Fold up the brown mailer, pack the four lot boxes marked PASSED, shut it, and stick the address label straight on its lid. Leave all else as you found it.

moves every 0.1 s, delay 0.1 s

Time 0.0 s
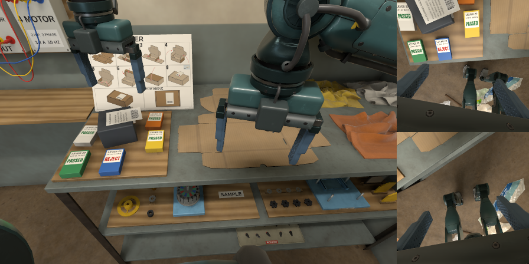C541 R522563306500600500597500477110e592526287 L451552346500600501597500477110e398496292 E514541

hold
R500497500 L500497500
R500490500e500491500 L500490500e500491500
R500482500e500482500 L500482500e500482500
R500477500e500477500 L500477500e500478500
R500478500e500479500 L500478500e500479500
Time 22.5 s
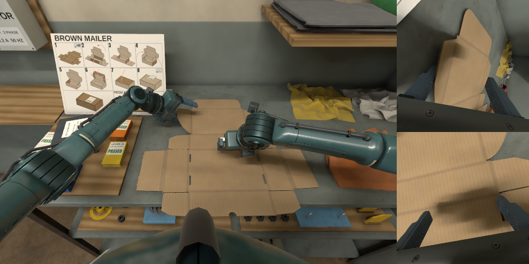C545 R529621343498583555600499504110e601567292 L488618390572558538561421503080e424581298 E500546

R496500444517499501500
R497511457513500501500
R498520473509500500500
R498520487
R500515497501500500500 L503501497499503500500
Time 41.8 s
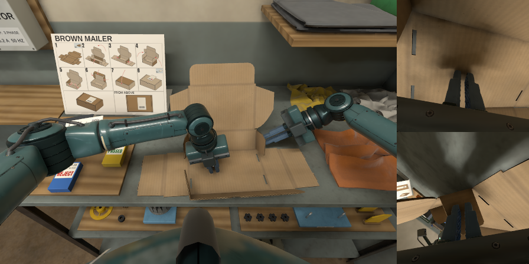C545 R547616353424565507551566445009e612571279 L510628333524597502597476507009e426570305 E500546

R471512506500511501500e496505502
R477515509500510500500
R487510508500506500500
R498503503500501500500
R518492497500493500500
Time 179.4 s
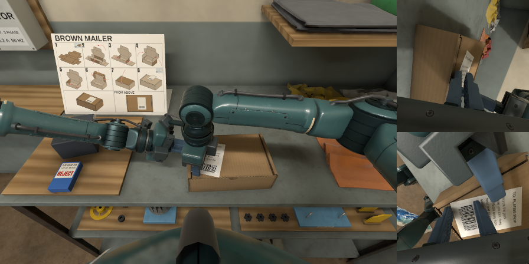C545 R497612324501600505523495597036e570558310 L496608338591539514539408501006e396541299 E500546

hold
L500511500
R501504503 L500514500
R501504505
R502504506
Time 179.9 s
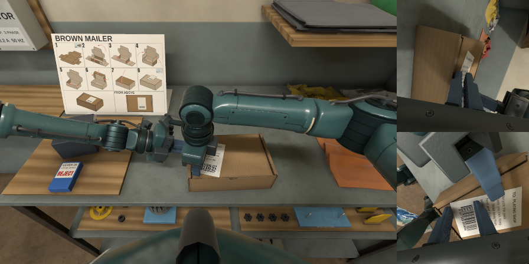C545 R497612325501600505523495597036e570558310 L496609339591538514538408501005e396542299 E500546

R502503507
R503503508 L500513500
R503502508
R503501508
hold
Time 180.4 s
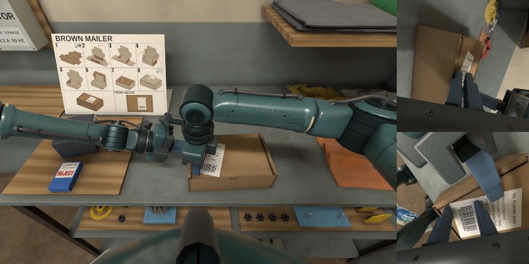C545 R497612325500600504523496597037e570558310 L496609339592538514538407501005e396542299 E500546

R503500508 L500513500
hold
R501500503
hold
hold
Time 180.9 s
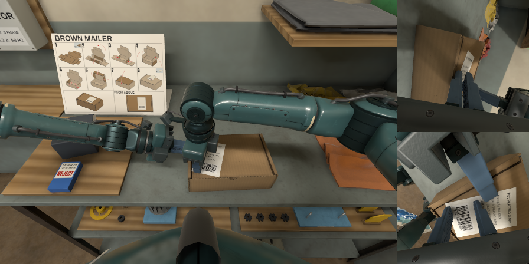C545 R498611326501600505524495597036e571558310 L496609339592538514538407501005e396542299 E500546

hold
R506493501503496505500 L501504499499499503500
R513486500506492510500 L502497499
R520487499509489515500 L500493499
R524492498511486518500e561503472 L498491498500499500500
R526495497513484520500e564503462 L492494500501496493500
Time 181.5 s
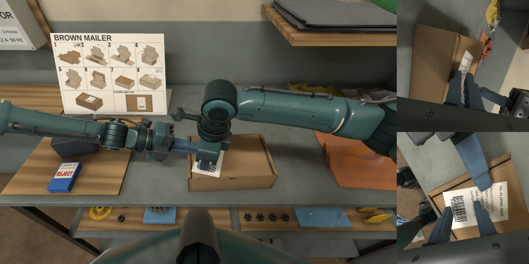C546 R504606326482597515512487598036e590557302 L496606338591540514540408502007e395539297 E500546

R526496496513484520500 L487499501503493487500
R523500493510487517500 L489506501503495490500
R520505490508490513500 L495510500501498496500
R515512486505494508500 L500510501
R510517485 L500510500
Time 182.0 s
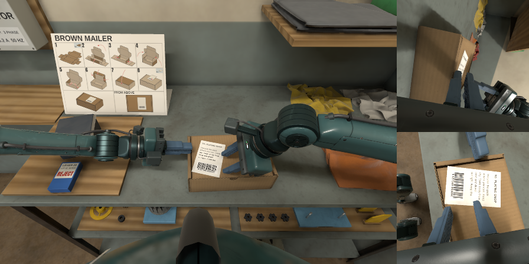C545 R517607322450583525495469595036e615560281 L492608338594527522527404501007e388551292 E500546

R504513492 L500510500
R501507499 L500510500
hold
R500502502
hold
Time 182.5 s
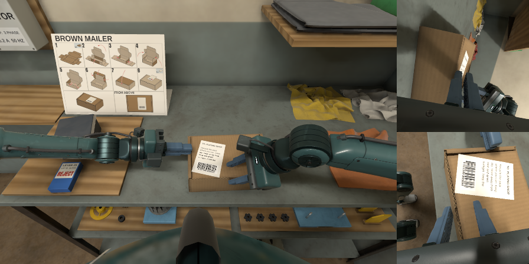C545 R518611319449582525495468595036e616561279 L492608338594525522525403501006e389552292 E500546

hold
R501499501 L500512500
R501497502500499500500 L500515500
R501498504
R500500505
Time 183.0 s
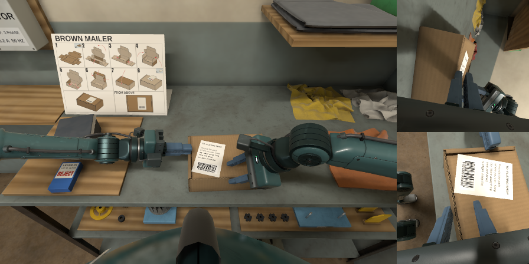C545 R518610319448582524494468595036e616560279 L492608339595524522524403500005e389552292 E500546

R500501505
R500501505
R500501505
hold
hold
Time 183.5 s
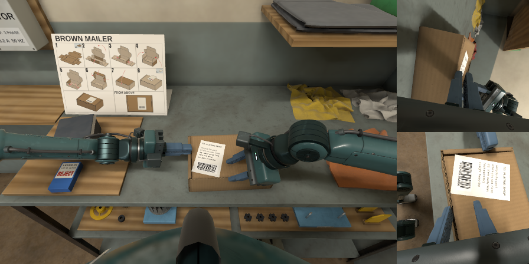C545 R518610321448582524494469595036e616561280 L492608339595524522524403500005e389553292 E500546

R500500505
R500499505
R500497505
R500495505
R501494504
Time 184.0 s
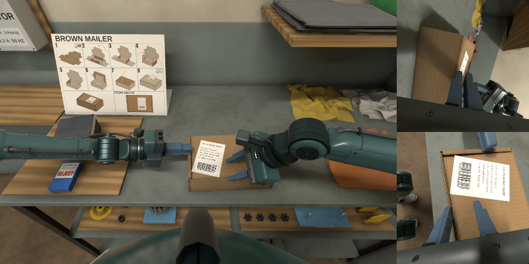C545 R518610321449582524494469595036e615560281 L492608339595524522524403500005e389553292 E500546

R501493502
R500492501
R500493502
R500493502
R500494502
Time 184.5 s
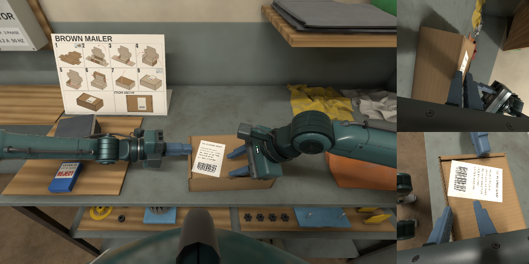C545 R518605322449582524494468595036e616558281 L492608338595524522524403500005e389553292 E500546

R500496502
hold
hold
hold
R501506497 L500517500
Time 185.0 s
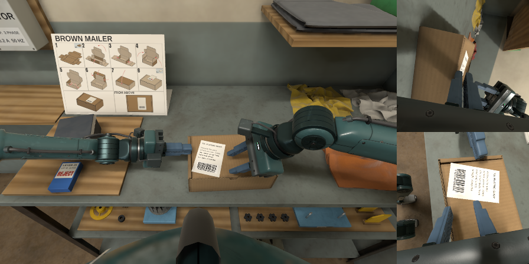C545 R518604322449582524494468595036e616558281 L492608338595524522524403500005e389553292 E500546

R501511493 L500520500
R501514493 L500523500
R501514497 L500524500
R501512500 L500524500
R500509503
